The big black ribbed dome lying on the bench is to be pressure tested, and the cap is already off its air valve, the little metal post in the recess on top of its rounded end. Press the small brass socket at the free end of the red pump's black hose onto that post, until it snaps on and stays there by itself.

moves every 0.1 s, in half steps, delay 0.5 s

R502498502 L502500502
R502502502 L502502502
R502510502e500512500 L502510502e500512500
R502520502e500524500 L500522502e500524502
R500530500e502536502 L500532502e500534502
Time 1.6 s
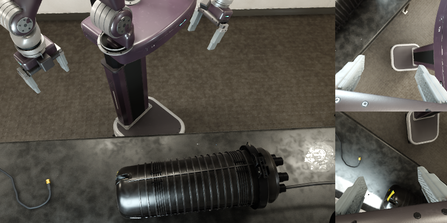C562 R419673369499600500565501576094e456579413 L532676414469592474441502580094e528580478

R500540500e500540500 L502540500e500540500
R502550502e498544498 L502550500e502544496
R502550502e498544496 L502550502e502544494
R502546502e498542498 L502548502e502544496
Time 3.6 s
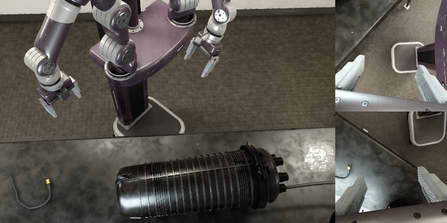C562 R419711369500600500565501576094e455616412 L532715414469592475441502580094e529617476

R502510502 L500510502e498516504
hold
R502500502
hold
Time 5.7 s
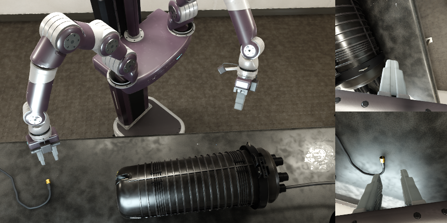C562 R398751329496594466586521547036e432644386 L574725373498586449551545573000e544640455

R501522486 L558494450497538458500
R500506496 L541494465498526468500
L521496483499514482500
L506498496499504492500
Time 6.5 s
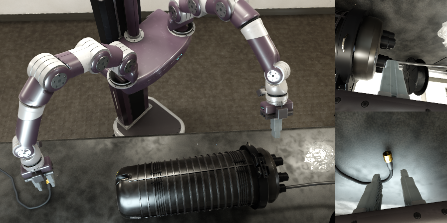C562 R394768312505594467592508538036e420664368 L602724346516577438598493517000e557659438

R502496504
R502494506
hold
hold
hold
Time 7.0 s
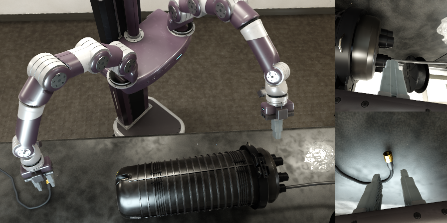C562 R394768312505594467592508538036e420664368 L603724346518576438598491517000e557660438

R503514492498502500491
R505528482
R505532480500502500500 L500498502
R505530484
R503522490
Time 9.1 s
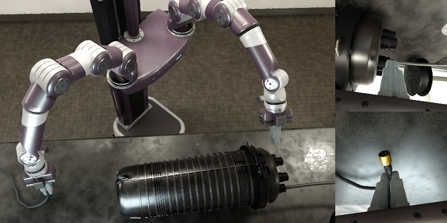C562 R396769307501595467598506519007e422666365 L602729341517576438598491517000e558664434

R546460499497552492500 L494504498
R548462497495552492500 L492500499
R548462497495552492500 L490498499
R548462497493552489500
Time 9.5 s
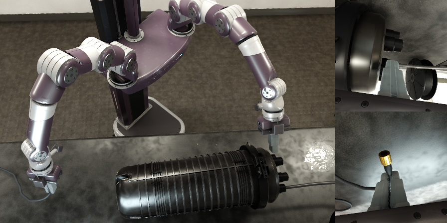C562 R402760307495595469599500486007e430657367 L601733336517576438598491517000e558669430

R548462497493552489500
R552464500493552491500
R552464500491552491500
R554466502489550491500
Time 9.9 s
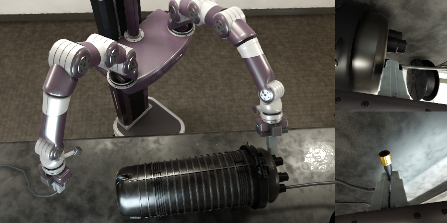C562 R414751306488594469584493445007e439650370 L599734335518576438598491517000e557670429

R556472504487550491500
R556478504487548491500
R554482506487542491500
R548488507488530493500
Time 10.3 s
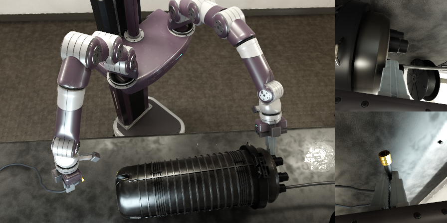C562 R425743305482594470557484419007e447645373 L599734334518576438598491517000e557670429

R539494509494518496500
R532496506498510496500
R524496506
R514496505
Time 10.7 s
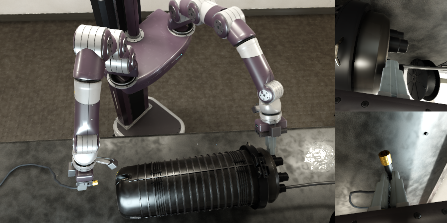C562 R437738305477592468524473407007e455642376 L599734334518576438598491517000e557670429

hold
hold
hold
L500498504
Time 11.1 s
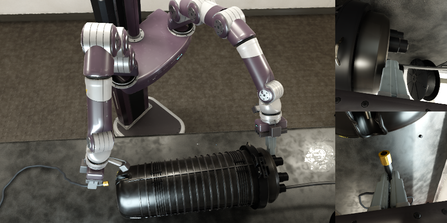C562 R444737306476591467511469406007e459641378 L599734334518576438598491517000e557670429

hold
L499496508
hold
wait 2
R506498506
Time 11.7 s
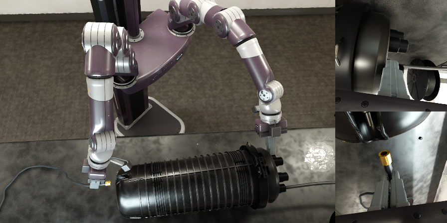C562 R446737306476591467511469406007e460641378 L599734334518576438598491517000e557670429

R511498509
R517498509
R519498511
R521498509500502498500
R520496507
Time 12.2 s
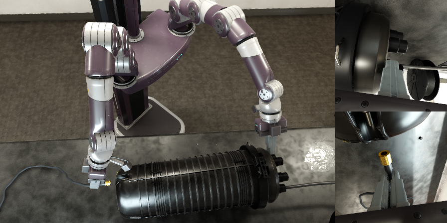C562 R446737306476591467511469406007e460641378 L599734335518576438598491517000e557670430

R518496505500500500500
R514498505
R510498505
R506496504
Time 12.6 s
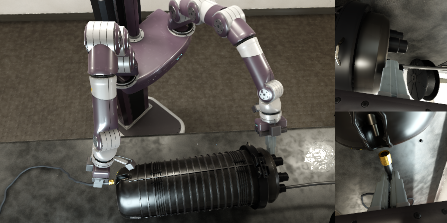C562 R449737307476591467511469406007e462640379 L599734335518576438598491517000e557670430

hold
hold
hold
hold
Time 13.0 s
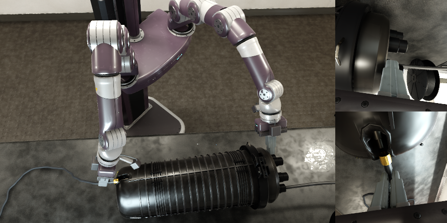C562 R453737308476591467510469405007e463640380 L599734335518576438598491517000e557670430

hold
R504498504
R508498505
R508498505
R508498505
R510498505
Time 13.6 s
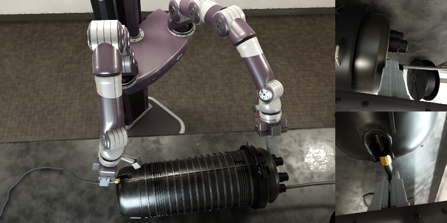C562 R454737308476592467510469405007e463640380 L599734335518576438598491517000e557670430

R510496505
R512496505
R514496505
hold
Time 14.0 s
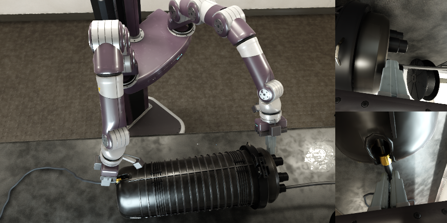C562 R455737308476591467510469405007e464640380 L599734335518576438598491517000e557670430

hold
R516496505 L494498502
R522496505 L490498501
R526496506 L488498501
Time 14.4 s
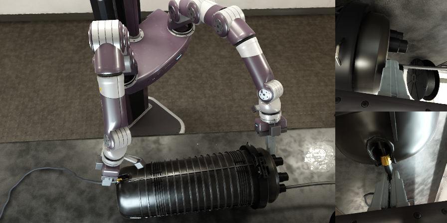C562 R456737309475591468510469405007e465640380 L599734335518576438598491517000e557670430

R524496506
R520496505 L490498503
R524496506
R524496506
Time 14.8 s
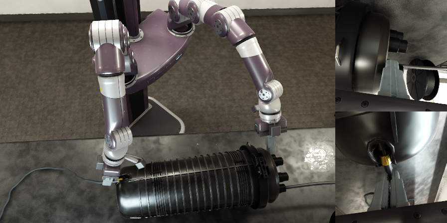C562 R457737309475591468510469405007e465640380 L599734335518576438598491517000e557670430

R524496506 L488498501
hold
hold
R518498505 L494498502
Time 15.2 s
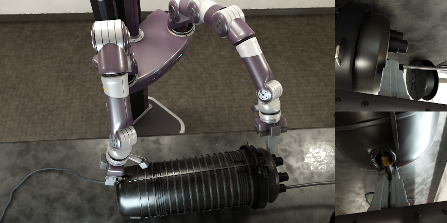C562 R458737309474591468510469405007e466640380 L599734335519576438598491518000e557669430

R514498503 L500498504
R508498503 L506498504
R502498502 L510498505
R498498502
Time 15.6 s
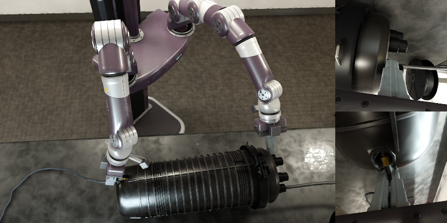C562 R459737309473591468510469405007e467640380 L599734335519576438598491518000e557669430

R494498502 L504498504
hold
hold
hold
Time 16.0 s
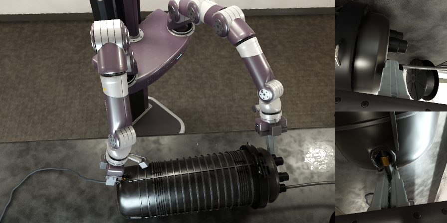C562 R459737309475591468510469405008e466640380 L599734335518576438598491517000e557670430

hold
hold
L496496500
hold
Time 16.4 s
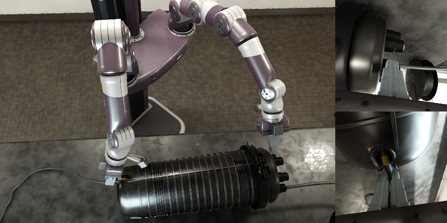C562 R459737309476592468510469405007e465640380 L601734336518576438598491517000e558670430

hold
hold
R496498502500500502523
hold
L498498502
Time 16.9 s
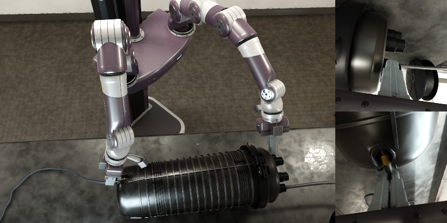C562 R459737309477592467510469405007e465640380 L600734335517576438598491517000e558670430

R500498504
L499496508
L499488514
R498490506 L499478520
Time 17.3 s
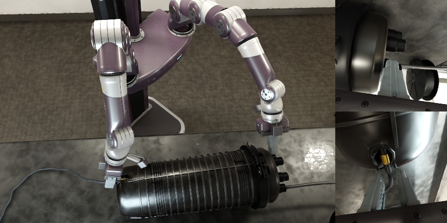C562 R458737309476592468511469405030e465640380 L600734335518576438598491517000e557670430

R495478510 L498470526
R503462516 L496462532
R514448523498500498500 L495456538
R526436528496500500540 L495456540
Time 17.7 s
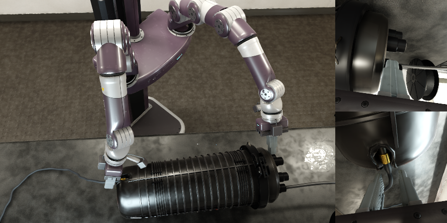C562 R458737309476591468511469405030e465640380 L600733335518576438598491517000e557670430

R534432530496500500540 L495458538
R534436528498500500540 L494462532
R529446522498500500526 L494466528
R519464515 L497478520
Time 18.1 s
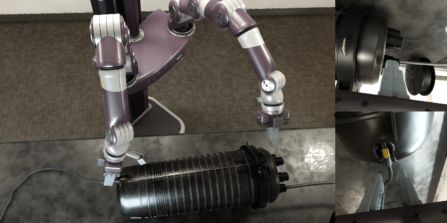C562 R458733310476591467511469405030e465638383 L599728340518576438598491517000e556663434

R509482509 L499490510
hold
hold
hold
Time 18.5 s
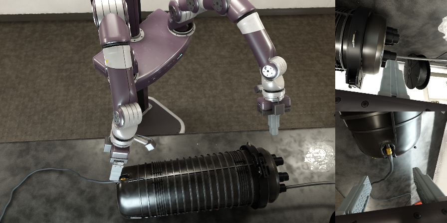C562 R465718317476591465511466406091e466633395 L598718348518576437598491517000e554655440

R498498504
hold
R498498504 L502496504
R498498504
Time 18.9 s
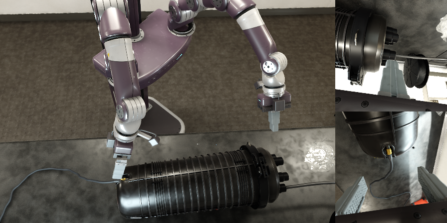C562 R467715318476590465511466407094e466632398 L598716349518576438598491517000e553653442

L502498504
hold
hold
hold
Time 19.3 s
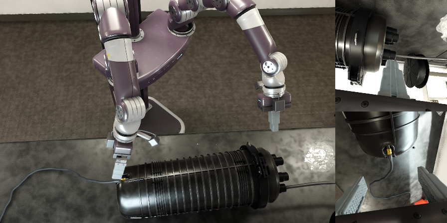C562 R467715318476590465511466406094e466632398 L598716349518576438598491517000e553653442

hold
hold
hold
hold
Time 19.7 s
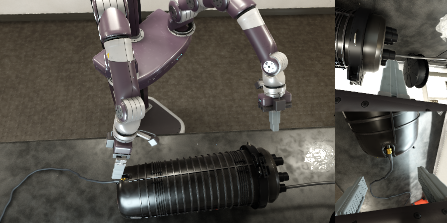C562 R466715318476591465511466406094e466632398 L598716350518576438598491517000e553653442

hold
hold
hold
hold
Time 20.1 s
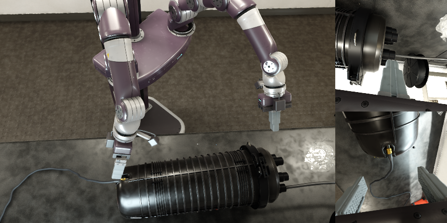C562 R466715318476591465511466406094e466632398 L598716350518576438598491517000e553653442

done
